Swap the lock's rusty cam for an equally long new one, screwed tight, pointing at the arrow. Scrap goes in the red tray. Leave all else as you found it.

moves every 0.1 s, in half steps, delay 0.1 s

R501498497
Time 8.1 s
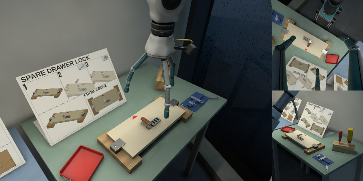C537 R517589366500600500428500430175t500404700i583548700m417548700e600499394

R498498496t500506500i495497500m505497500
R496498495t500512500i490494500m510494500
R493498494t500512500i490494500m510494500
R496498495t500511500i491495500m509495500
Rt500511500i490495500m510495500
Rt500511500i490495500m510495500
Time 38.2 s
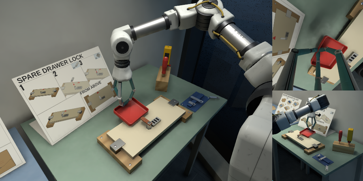C537 R488637411501600500572499431000t500495697i504504698m498504699e571540432

R498518496
Rt500540478
R499504498501500502500m548470462
R501498497
hold
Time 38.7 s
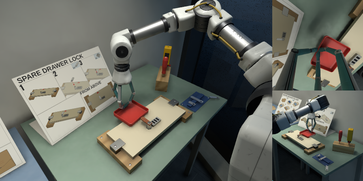C537 R488641411501600500572499431000t500495697i504503698m498504699e570541432

hold
R504498494
R508498488
R511498484
R510498483
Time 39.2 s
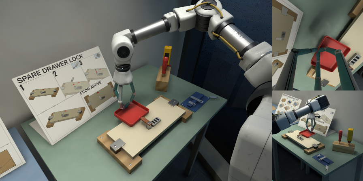C537 R489641410501600500572500431000t500494697i504503698m498504699e571541432

R510498483
R511500484
R511498484
R509498485
R508498488
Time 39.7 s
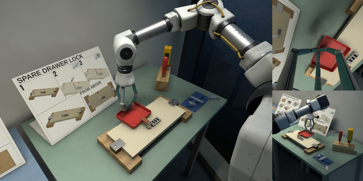C537 R491641407500600500572500431000t500494697i504503698m498504699e572540433

Rt500531485i460476475m538476474
Rt500511496i485491494m514491493
Rt500499500i500500501m499500500
Rt500499500i501501500m499501500
Rt500499499i501501499m499501499
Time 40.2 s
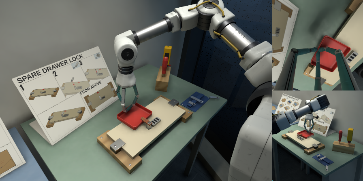C537 R492641406500600500572500431001t500492698i505504699m496505699e572540433

Rt500499499i501501499m499501499
Rt500495500i505502500m495502500
Rt500487502i510505501m489505501
Ri510504501m489504501
Rt500494501
hold
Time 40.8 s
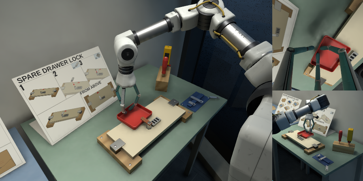C537 R492641406500600500572500431026t500479699i516510699m484510700e572540433

hold
R499496498t500497500i504502500m497502499
R499484498t500492500i508505500m492504499
R499466498t500487500i513507500m487507500
R501442497500504500500t500484500i515509500m485508500
R502424499500508500500t500485500i514508500m486508500
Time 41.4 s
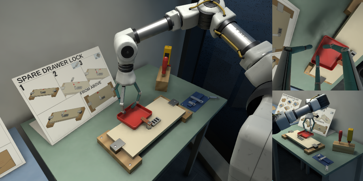C537 R492637406500600500572500431050t500468699i527515699m473516699e573539432

R506418513500510500500
R511420530500510500500
R525434561500512500500e548482509
R537444589500514500500e561486514
R545454611500514500500
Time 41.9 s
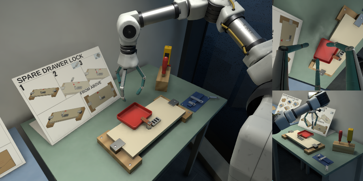C537 R495621413500600500566500425075t500456699i538522699m462522699e579533432

R550456622500516500500
R550456627502516499500
R551454629502516499500
R551454629502516499500
R552456628502516499500
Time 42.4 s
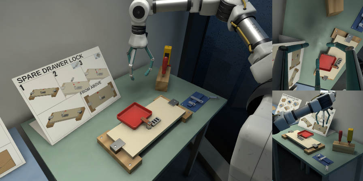C537 R505611441500600500557500418075t500456699i538522699m462522699e594533436

R552456628502516499500e527504506
R552454626502516499500
R550452627502516499500
R550454627502514499500
R552456626502514499500
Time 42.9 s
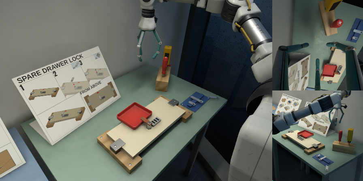C537 R517602471500600500546500411075t500456699i538522699m462522699e600534438

R554456622502516499500
R561460607502516499500
R566466584502516499500
R575478556502514499500
R585486534502514499500
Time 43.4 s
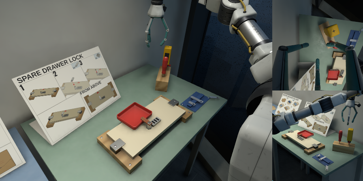C537 R530594495500600499535499406075t500456699i538522699m462522699e598536439

R592494510502512499500e577492501
R591498492502512499500e590496500
R573500483e578500498
R552502484500506500500e555506500
R527500488
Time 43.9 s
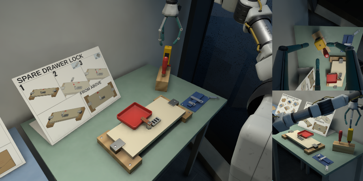C537 R548593497499600500527500404075t500456699i538522699m462522699e614535439

hold
hold
hold
hold
R500518500
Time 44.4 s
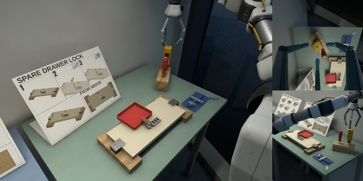C537 R550593497500600500526500403075t500456699i538522699m462522699e618535439

R501544502
R502580504e510548517
R500602504e515562519
R501616502e511558519
R500612500e509552516
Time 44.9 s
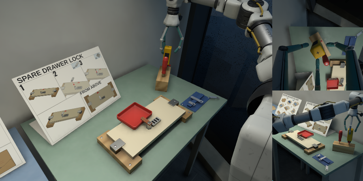C537 R551608498500600500526500403075t500456699i538522699m462522699e620541441

R501596497e508550514
R500578496e507552515
R497554497
R493534499
R487514499
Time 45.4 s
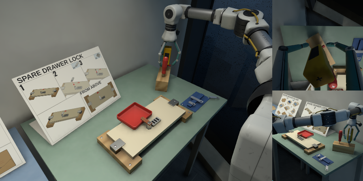C537 R550628498500600500526500403075t500456699i538522699m462522699e622551444

R485504500
R485500500
R485498500
R483498501
R482496499i497498500
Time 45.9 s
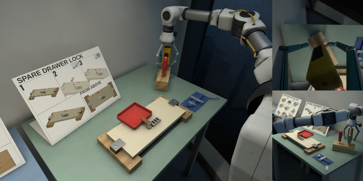C537 R547629499500600500526500403078t500456699i542524700m462522699e619552444

R487496499
R495496498t500502500i499500500m502499500
R511492495t500505500i503502500m504498500
R520482491
R522468490t500504500i502501500m504498500
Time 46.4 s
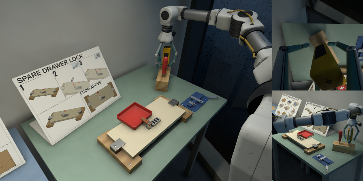C537 R546629499500600500526500404074t500460699i543525700m464521699e617552444

R515458493t500504500m504498500
R506458495i494497500m505497500
R503464497t500518497i475485496m522487495
Rt500501500i496498500m501499500
R500488496t500497501i499499500
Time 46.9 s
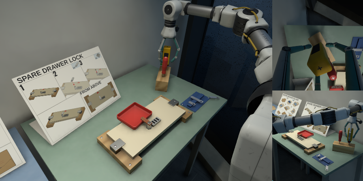C537 R549621499499600500526500404047t500472698i530517698m477513698e620550443

Ri500500501m492504502
Rm496502501
hold
Rt500503500m503499500
Rt500505500i496498500m505498500
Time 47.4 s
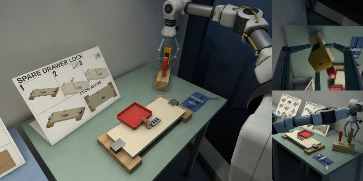C537 R549621499500600500526500403058t500465700i531518699m469518700e620549443

Rt500505500
Rt500505500i500501500m504497500
Rt500501500i501501500m504497500
Rm504497500
Rt500499500m505497500
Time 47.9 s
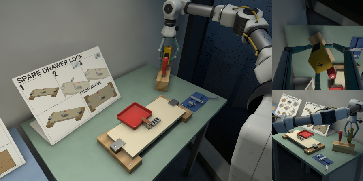C537 R549621499500600500526500403049t500470700i530518699m476514700e620549443

Rt500502500i499499500m502499500
Rt500519495i477487494m522488492
Rt500536487i457475482m542476479
R501494497t500546480i443467470m554469467
R501474497t500543481
R500452496t500542482i443465469
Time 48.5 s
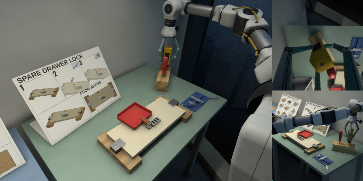C537 R549621499500600500526500404042t500475698i529518699m479512699e620549443

R498426496t500541483m554470468
R498410495
R497398497
R490396498
R470408502t500540483i445464470m554471468
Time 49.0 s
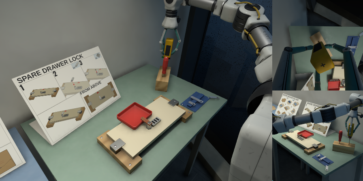C537 R549607499500600500526500403042t500476697i528519699m479512699e618544442

R449430508
R423450510
R410462505
R418470477
R434478446
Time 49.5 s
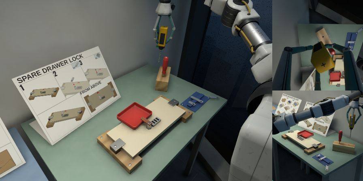C537 R537592501500600499526499404042t500476697i529518699m480512699e600539440

R459484407m554472469e524478494
R474488378
R482492357500502500500
R485494347
R482494346
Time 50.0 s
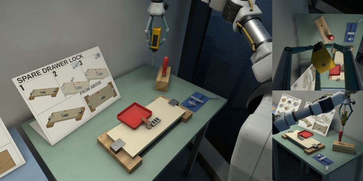C537 R526590481500600501526501403042t500476697i529518699m480513699e604534438

R482492346
R482492346t500539484i443466469e516486493
R482492346e509480490
R482494346
R482494346
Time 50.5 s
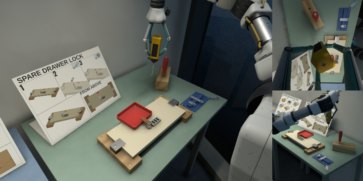C537 R523589448500600501525501403042t500476697i529518699m480513699e610530437

R482494346
R483494348
R483494348m555472468e468470482
R483494348e462466478
R483494354e454466475
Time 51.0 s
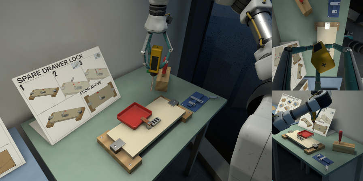C537 R519589415500600501525501403042t500476697i529518699m480513699e605524433

R486494364e454470475
R489500387498502501500
R491504412
R495518439
R496532460
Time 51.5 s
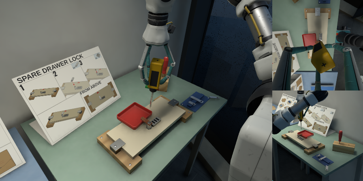C537 R516589387499600501525501403042t500476697i529518699m480513699e595517427

R497538479
R500536489t500538485i442467468m555473468
R500522496
hold
R501500497
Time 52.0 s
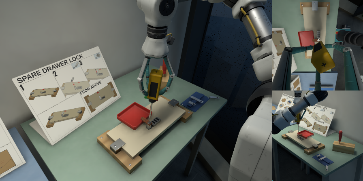C537 R515597382499600500525500403042t500476697i529519699m480513699e592518427

hold
hold
R500502496
R502508495
R502510495
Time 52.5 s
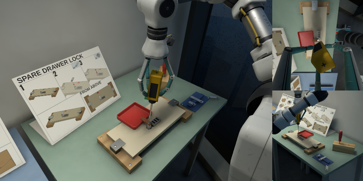C537 R515598382499600500525500403042t500476697i529519699m480513699e592519428

R502510495
hold
hold
hold
hold
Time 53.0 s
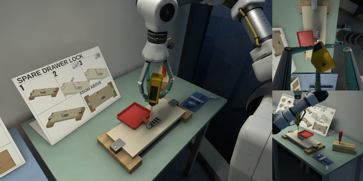C537 R516600382499600500525500403042t500476697i529519699m480513699e592519428

R500502496t500537486i442467468m555474469
R499508494
R499512494
R498510495
R500508496
R501506497
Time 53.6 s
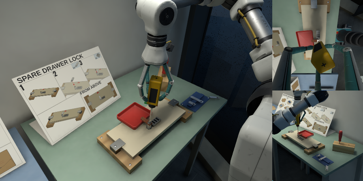C537 R515603381499600500525500403042t500476697i529519699m480513699e591520428

R501506497
R499508498499500498500
R499508498
hold
hold
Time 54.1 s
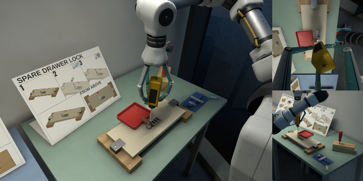C537 R515603381500600500524500403042t500476697i529519699m480513699e590520429

Rt501536487i441467467
hold
hold
hold
hold
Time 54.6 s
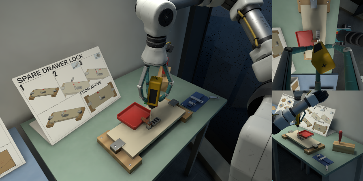C537 R516603381500600500524500403042t500476697i529519699m480513699e590521429

R501504497
hold
hold
hold
Rt501535488m556475469
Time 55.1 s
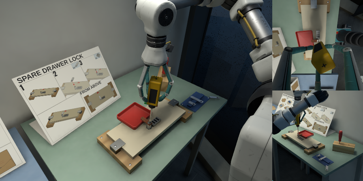C537 R516603381500600500524500403042t500476697i529519699m480513699e590521429

hold
hold
hold
hold
hold
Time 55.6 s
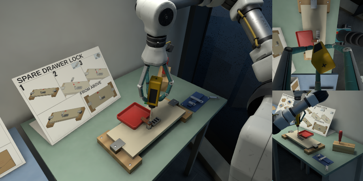C537 R516603381500600500524500403042t500476697i529519699m480513699e590520429

hold
hold
R501506497
hold
hold
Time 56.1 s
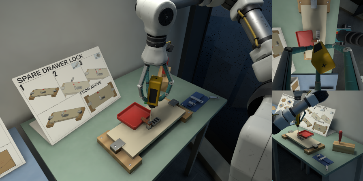C537 R516603381500600500524500403042t500476697i529519699m480513699e590520429

hold
R501506497t501534488i441466466m556476469
hold
hold
hold
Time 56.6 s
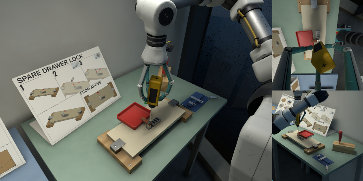C537 R516603381500600500524500403042t500476697i529519699m480513698e590520429

hold
hold
hold
hold
hold
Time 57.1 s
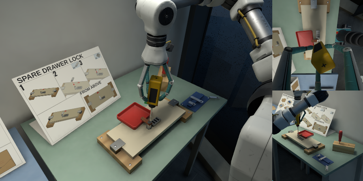C537 R516602381500600500524500403042t500476697i529519699m480514698e590520429

hold
R501506497
Rt501534489i441467465m556476470
hold
hold
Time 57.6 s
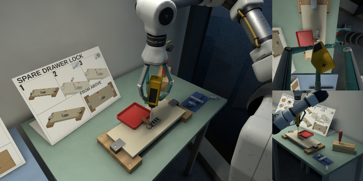C537 R516602381500600500524500403042t500476697i529519699m480514699e590520429

hold
hold
hold
hold
hold
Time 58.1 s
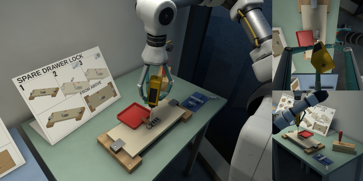C537 R515602381499600500524500403042t500476698i529518699m480513699e590520429

hold
hold
hold
hold
R501502497
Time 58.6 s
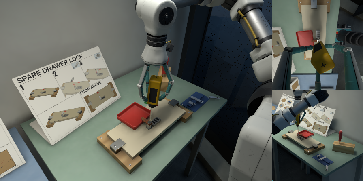C537 R515602381499600500524500403042t500476698i529518699m480513699e590520429

R501498497
R500494496
R500490496
R502488495
R502482495
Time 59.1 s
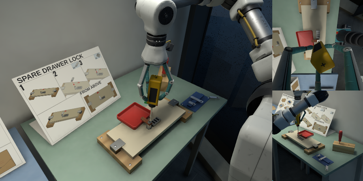C537 R515602382500600500525500403042t500475698i529518699m480513699e590520428

R500472496e508488494
R499460498
R501448506
R503444516
R506458543
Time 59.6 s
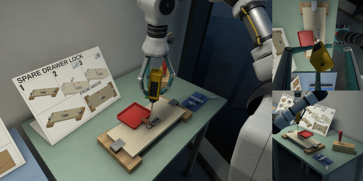C537 R516595382500600500525500403042t500475698i529518699m481513699e592517427

R508478573
R512492606
R515498631t501534489i440469466m555477470
R518498643499498498500e550538528
R519498647
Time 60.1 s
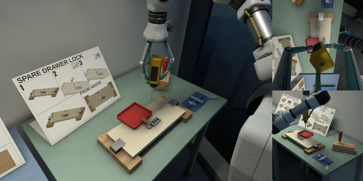C537 R518591403500600499525499403042t500476698i529518699m480513699e601522431

R519498645
R518498648
R518498648
R518498648501500497500
R517498646e498520510
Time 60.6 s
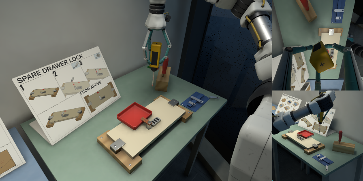C537 R522591437501600498525498403042t500476698i529518699m480513699e609530436

R517496646e490514507
R517496646
R518496648
R518496648
R517498646504498498500
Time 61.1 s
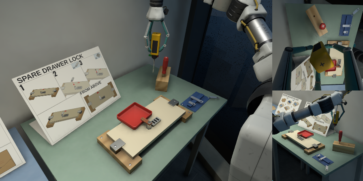C537 R525592470502600497525497403042t500476698i529518699m480513699e607534438

R516496635
R517496617
R523496591502500499500
R533498560
R552502529
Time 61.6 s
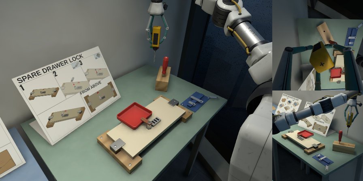C537 R530592498502600497526496404042t500476698i529518699m480513699e593539439

R573506507
R583510489
R578514483502500499500
R554518483
R529522487
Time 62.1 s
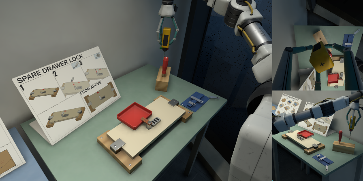C537 R545595500502600498526497404042t500476698i529518699m480513699e607540441

R509516491
hold
hold
hold
hold
hold
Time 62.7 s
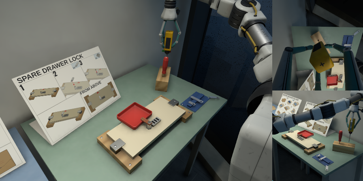C537 R548599499503600498526497404042t500476698i529518699m480513699e612541441

R501494493
hold
hold
Rt501533488m555478471
R500494496
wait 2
R502510495503500501500
R504526494506500504500e523510503
